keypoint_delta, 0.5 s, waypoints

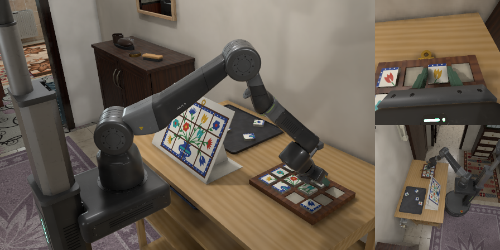R 437 813 1126, 58 71 41, 58 0 -82, 49. Base. Camera 854, -3 45 89, 100 6 0

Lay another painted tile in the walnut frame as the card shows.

R500501500491501512508501487
